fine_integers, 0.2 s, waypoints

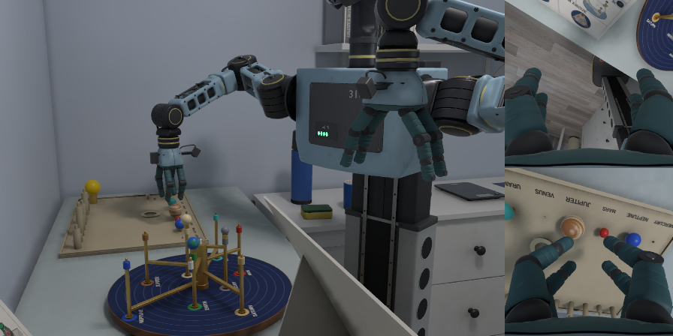R 241 -489 94, 0 1 -100, 28 96 1, 35, tips 18 -26 131, 19 25 131, -19 26 131, -19 -26 131. L 371 262 307, 0 0 -100, 0 -100 0, 112, tips 19 66 131, 19 -66 131, -19 -66 131, -19 66 131. Base. Camera 1007 615 448, -69 -70 -21, -71 70 0
24064,-48882,9385,-4456,-31074,-146,3527,1845,-2599,13076,1857,2548,13130,-1857,2572,13105,-1857,-2562,13123,37088,26162,30711,-31406,-6,37,11170,1857,6610,13104,1857,-6606,13105,-1857,-6606,13105,-1857,6613,13102,0,0,0

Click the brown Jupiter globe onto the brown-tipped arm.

21491,-50862,8783,-5406,-30923,-22,3562,1844,-2603,13072,1857,2584,13137,-1857,2582,13099,-1857,-2645,13105,37109,26189,30697,-31405,-4,36,11170,1857,6610,13104,1857,-6606,13105,-1857,-6606,13105,-1857,6614,13102,-5,6,-1
